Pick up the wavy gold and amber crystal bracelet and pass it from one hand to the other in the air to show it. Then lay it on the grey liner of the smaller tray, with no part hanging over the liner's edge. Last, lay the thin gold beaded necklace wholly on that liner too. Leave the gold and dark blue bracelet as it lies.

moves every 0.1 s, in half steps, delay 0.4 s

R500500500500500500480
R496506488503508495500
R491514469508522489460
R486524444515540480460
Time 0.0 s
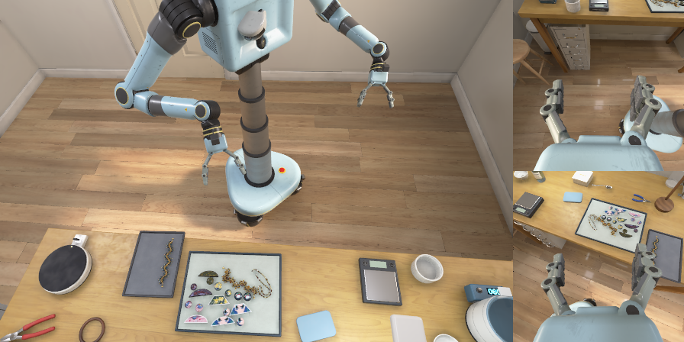C557 R464706380521564426405496469104e380678454 L612729476489556418401500513104e572681585

R481532426522554472460
R478532418524562468462
R476526419523566466500
R478518422523568466500
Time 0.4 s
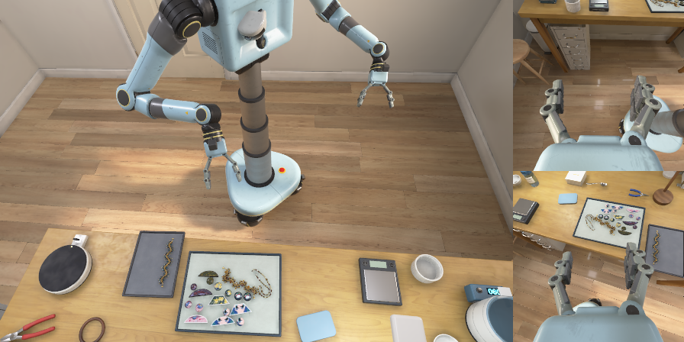C557 R463709375517566427402503480077e381679452 L612729476489556418401500513104e572681585

R481512426521568466500
R484504432519568467500
R485496438519570467500
R487488443519570467500
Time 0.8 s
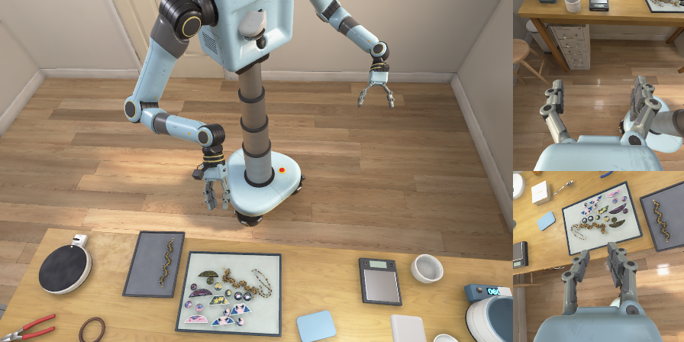C557 R459716358502576436408526528032e390682439 L612729476489556418401500513104e572681585

R490482447519568467500
R495476452520568469500
R497470456522568468500
R500466462522566468500
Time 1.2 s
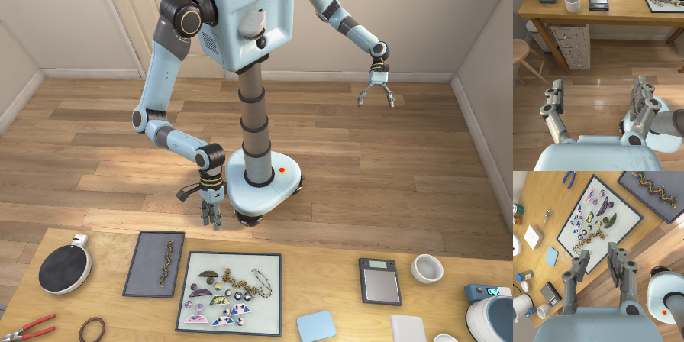C557 R456717343493587451443537573032e400682426 L612729476489556418401500513104e572681585

R501464467520564471500
R504468475517552477500
R504476483512536484500
R503486491507522491500
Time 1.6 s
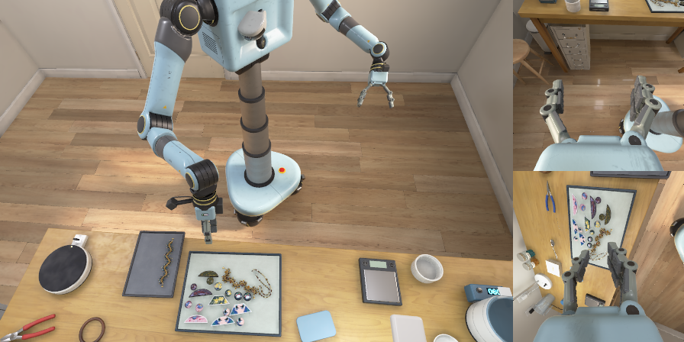C557 R455711333495595470495530595032e409677412 L612729476489556418401500513104e572681585

R499494496
hold
hold
hold
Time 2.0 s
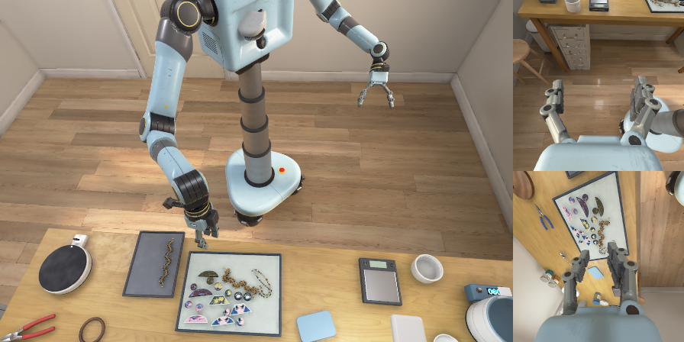C557 R456706328501598482532517593032e415671404 L612729476489556418401500513104e572681585

R500502500 L500502500
R500508500e500510500 L500508500e500510500
R500520500e500520500 L500518500e500520502
R500530502e498530498 L500528502e502530502
R500538502e498538500 L500538502e500536502
R498546500e500542500 L498546500e498544498
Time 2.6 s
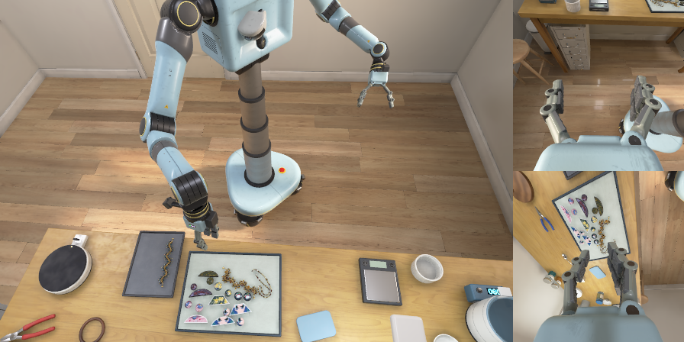C557 R456705328501598482534516593032e415670403 L612730476489556418401500513104e571681585

R498550500e500544500 L498550500e495548495
R500548500e500542500 L500548500e497544496
R500540500e500540498 L500540500e502540500
R500540500e500540498 L500540500e502540500
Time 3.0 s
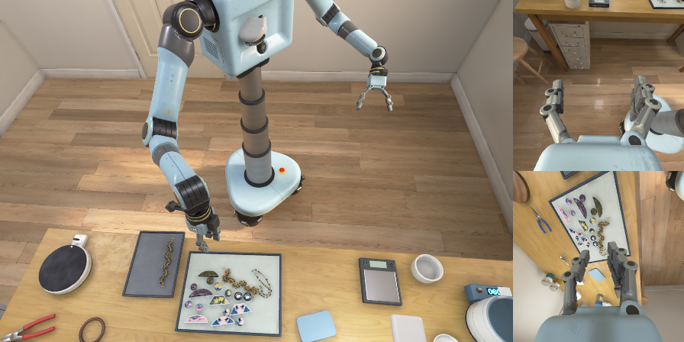C557 R456712328501598482534516593032e415676403 L612736476489556418401500513104e572687585

R500538502e500540498 L500540502e502538502
R500540502e500540498 L500540500e502540500
R498538500e498540498 L500538500e502538502
R500542500e498540498 L500540500e502540502
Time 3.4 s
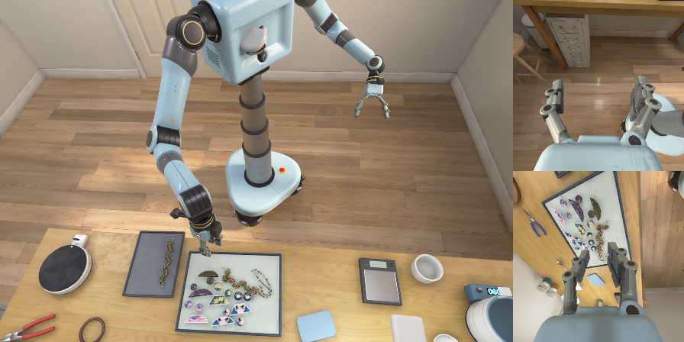C557 R456722328501598482534516593032e415686404 L612746476489556418401500513104e571697585

R500540500e500540498 L498540500e502538502
R500538500e500540498 L498538500e502538502
R498538500e498540498 L500540502e502538502
R498540502e498540498 L500540502e504538501
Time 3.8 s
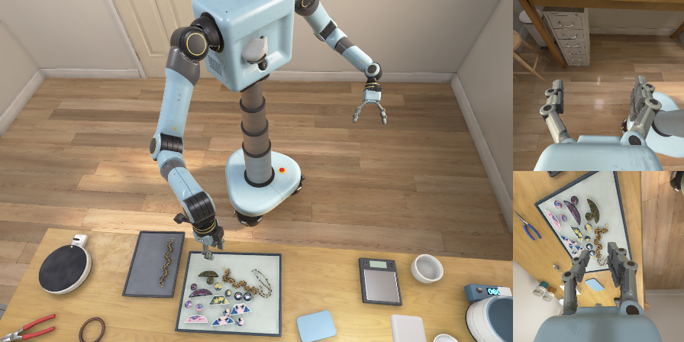C557 R456731328501598483534516593032e415694403 L612755476489556418401500513104e571705585

R500540500e498540498 L500540500e502540500
R500540500e500540498 L500542500e502540500
R500540500e499540496 L500542500e502540500
R500540500502500500500e497540496 L500540500e504538501
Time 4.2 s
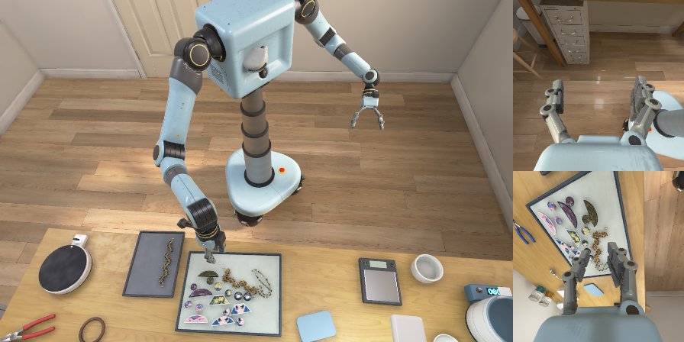C557 R456740328501598482534516593032e414703403 L612764476489556418401500513104e572714585

R500540500e497540496 L500538500e504538501
R500540502500500500500e496540499 L500538500e504536501
R500540502e496540499 L500540500e504536501
R500540500e496540499 L500542500e504538501
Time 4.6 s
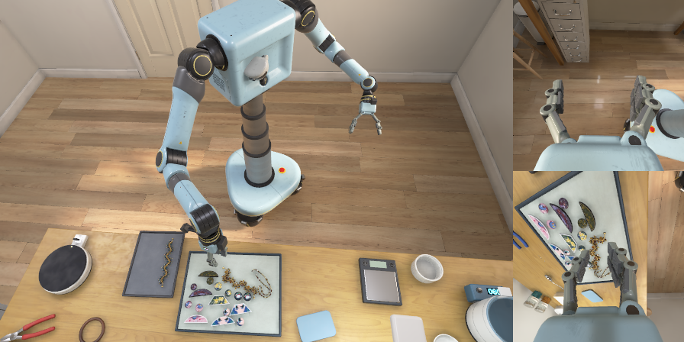C557 R456749328501598483534516593032e414712403 L612773476489556418401500513104e572722585

R500538498e495540497 L500538500e507536503
R500530500e493536495 L500530500e511530508
R498520500e493526495 L500520500e509520507
R500508500e495512497 L500510500e505510503
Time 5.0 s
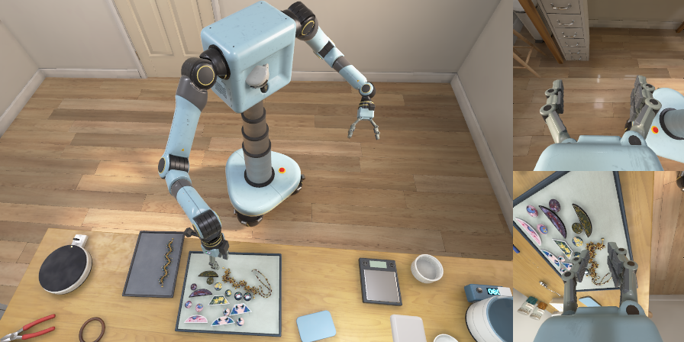C557 R456758328501599483534516593032e413721402 L612782476489556418401500513104e573730585

hold
hold
L498500500
hold
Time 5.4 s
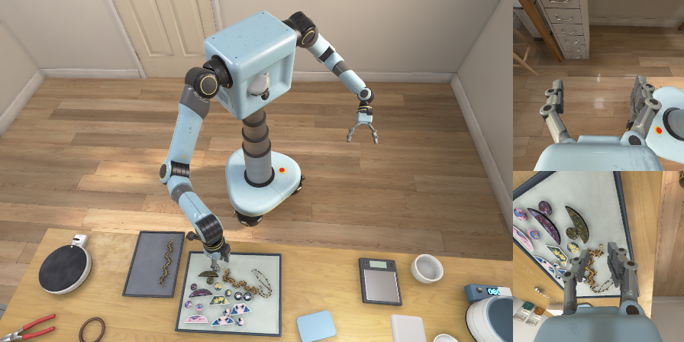C557 R456764328501599483534516593032e412728401 L612788476489556418401500513104e575737587

hold
hold
hold
hold
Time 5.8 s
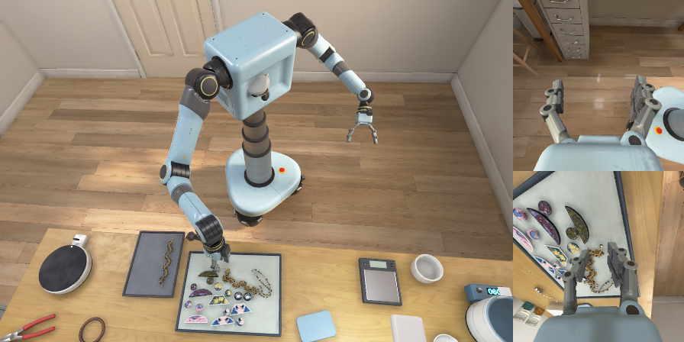C557 R456764328501599483534516593032e412729401 L612789476489556418401500513104e575737587

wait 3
R496516501510500501492
R494530501520500501487
R496532501522500501500
R496524503520500501500
R496514503 L500500502
hold
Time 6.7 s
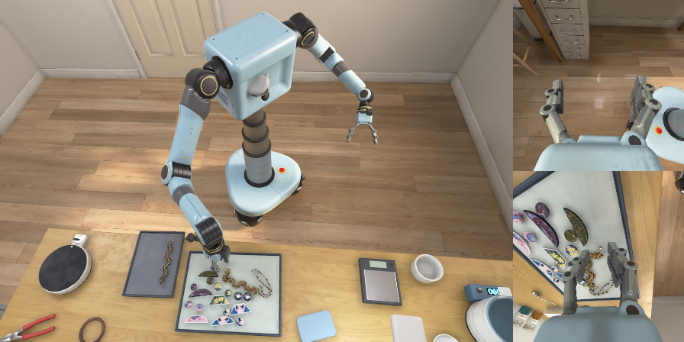C557 R455767328501599488534511594029e413729401 L612789476489556418401500513104e575737587

R500506500500500502500
R500510500
R500512500
R498512502
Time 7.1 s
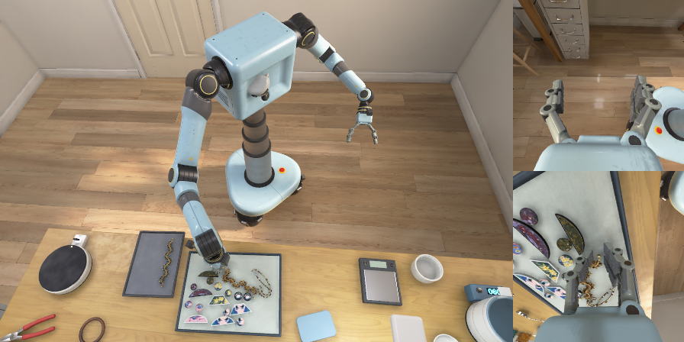C557 R455771328501600500533500594019e420729398 L612789476489556418401500513104e575737587

hold
hold
hold
R500502500
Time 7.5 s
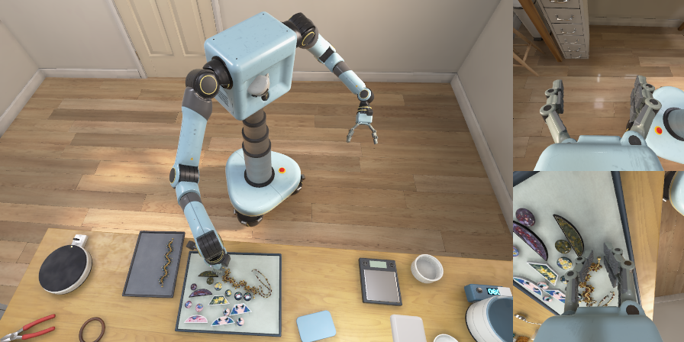C557 R455773328500600500533500594019e421730398 L612789476489556418401500513104e575737587

R500498500
R502498500
hold
R502502500
R500504500500500500493
R500506500
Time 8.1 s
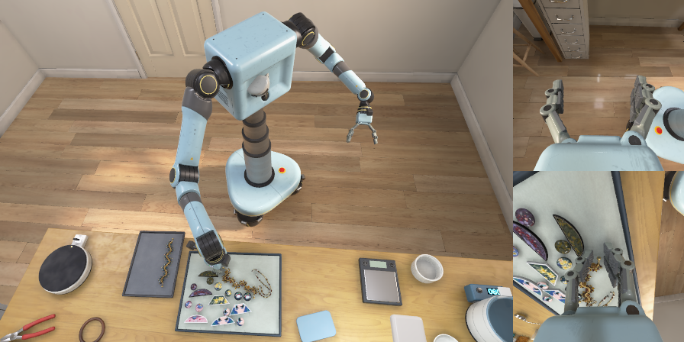C557 R455773328500600500533500594019e421730398 L612789476489556418401500513104e575737587

hold
R500504500500500500504
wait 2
R500506500
hold
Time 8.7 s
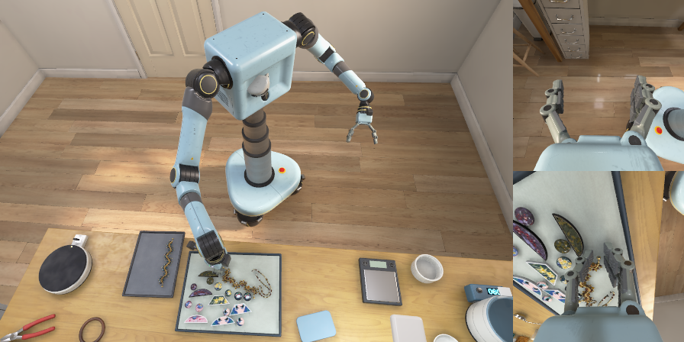C557 R455773328500600500533500594019e421730398 L612789476489556418401500513104e575737587

hold
hold
hold
hold
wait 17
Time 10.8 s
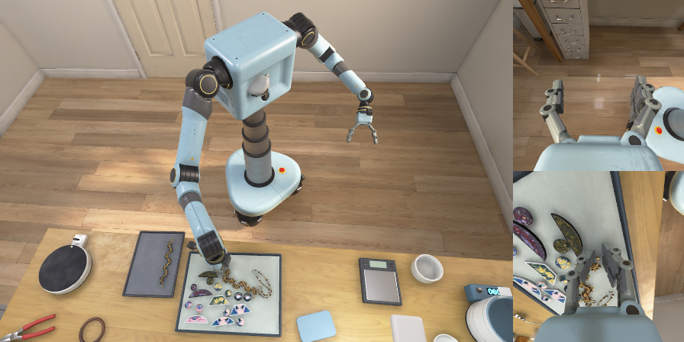C557 R455773328500600500533500594013e421730398 L612789476489556418401500513104e575737587

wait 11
R500504500500502500497
R500504500500502500496
R498504500500500500500
R498504500500500500497
hold
hold
hold
hold
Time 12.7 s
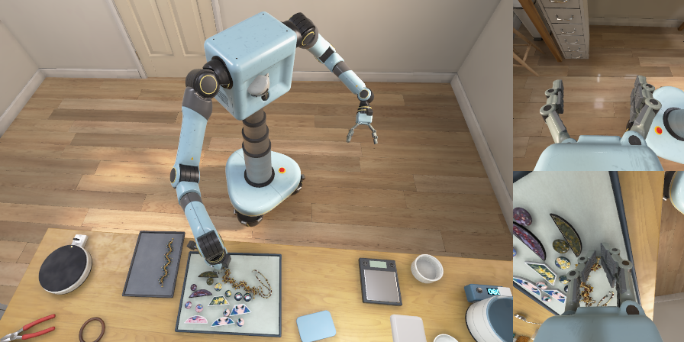C557 R455773328500600500534500594009e421730398 L612789476489556418401500513104e575737587

hold
hold
hold
hold
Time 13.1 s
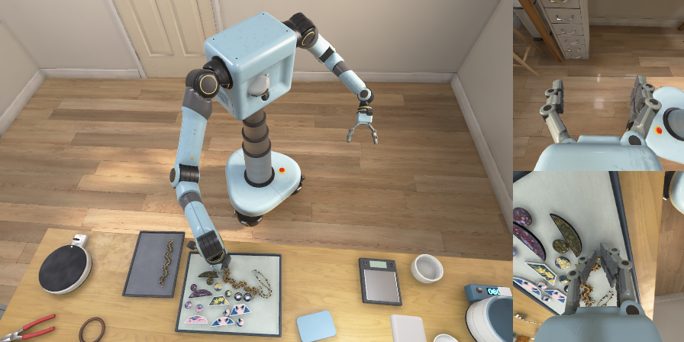C557 R455773328501600500534500594008e421730398 L612789476489556418401500513104e575737587

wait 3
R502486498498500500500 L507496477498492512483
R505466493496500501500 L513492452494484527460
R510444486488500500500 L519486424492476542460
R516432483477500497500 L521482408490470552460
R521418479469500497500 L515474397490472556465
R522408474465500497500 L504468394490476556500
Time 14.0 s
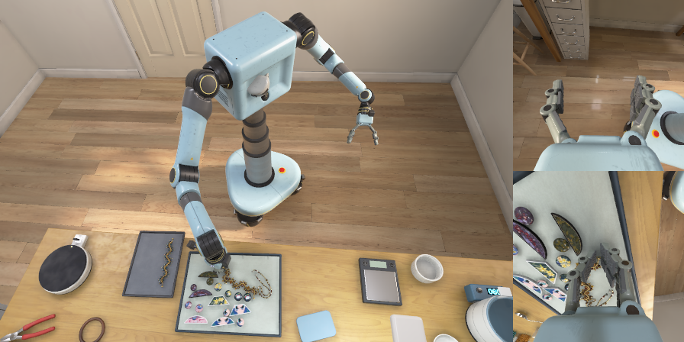C557 R456771327501600499534501594008e421730398 L613788473488554417401493510102e574739585

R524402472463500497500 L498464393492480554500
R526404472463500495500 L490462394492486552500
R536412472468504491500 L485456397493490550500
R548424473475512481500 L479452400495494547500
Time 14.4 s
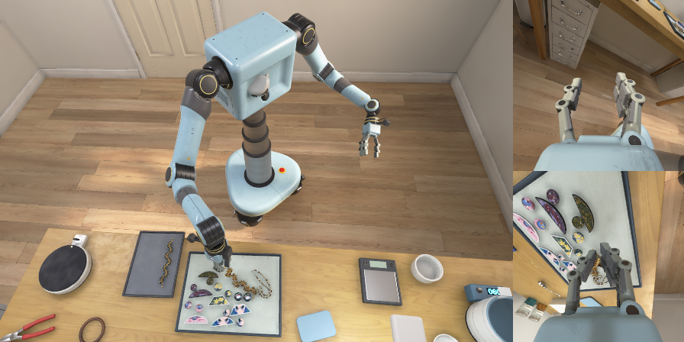C557 R459756323502598481534518592008e418727397 L616784453486543411410456493051e572750566

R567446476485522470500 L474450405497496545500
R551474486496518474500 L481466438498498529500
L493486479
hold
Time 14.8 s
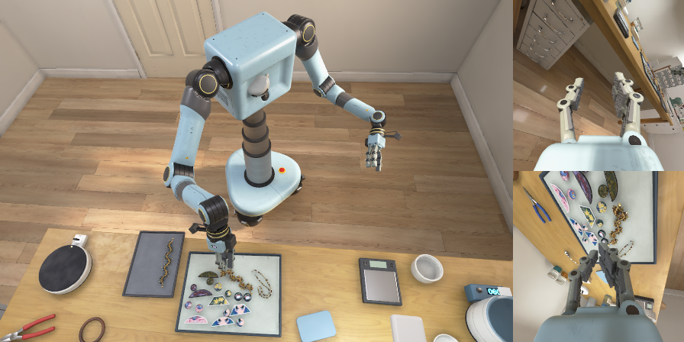C557 R466736317506590457538538584002e418724395 L614775429481532407435425488051e571755544

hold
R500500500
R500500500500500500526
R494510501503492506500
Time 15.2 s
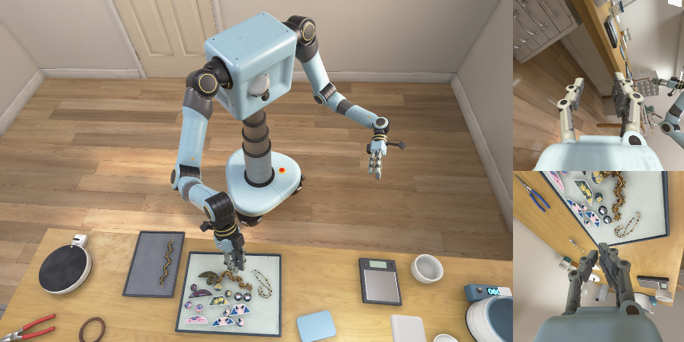C557 R474731315514587453551535579002e424724393 L611770418477527407449415488051e570755530

R486526502506480513540
R476546502511464523540
R466564503517452530500
R461574508521442531500
R458578514523438531500
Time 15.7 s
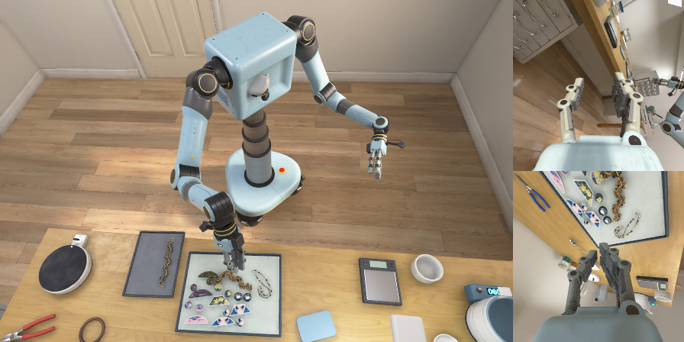C557 R474732315513588454548535580010e424724393 L611770419477527406449415488051e570755531

R458574516524436527500
R460570518523438521500
R468554517518450515500
R476538514514466510500
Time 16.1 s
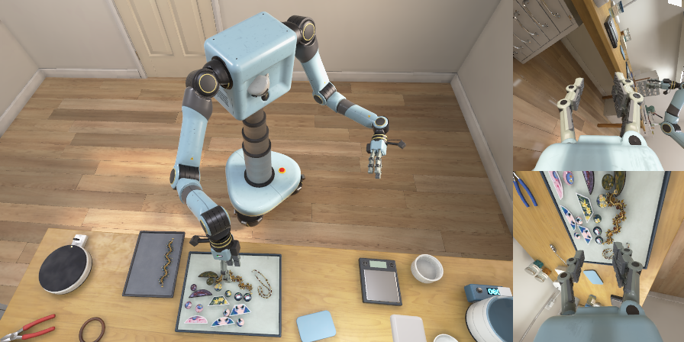C557 R467745315509594468512531594049e423725394 L611770419477527406449415488050e570755531

R487520510507480507500
R495506505503492504500
hold
hold
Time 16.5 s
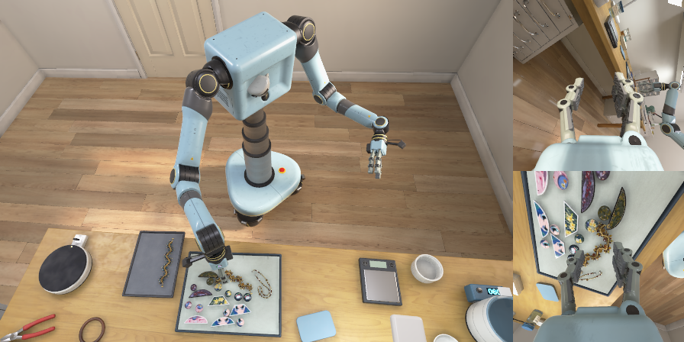C557 R459760319503599486466514593049e423726395 L611770419477527406449415488050e570755531

hold
R500500500
R500500500500504500495
R500498502498516498500
